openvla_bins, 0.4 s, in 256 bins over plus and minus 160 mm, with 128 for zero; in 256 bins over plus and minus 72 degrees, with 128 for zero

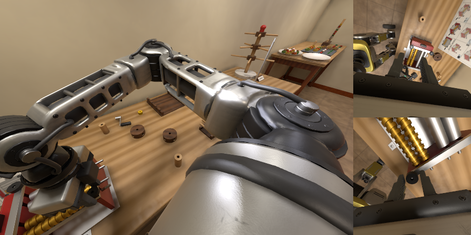R -212 188 297, 0 74 67, -26 -64 72, 34. L -384 83 -5, 0 74 67, -67 -50 55, 37. Base. Head -52 42. Camera 1325, 0 -74 -67

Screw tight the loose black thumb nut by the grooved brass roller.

128 128 128 128 140 139 0 128 128 128 128 128 128 85 128 128 128 128 128
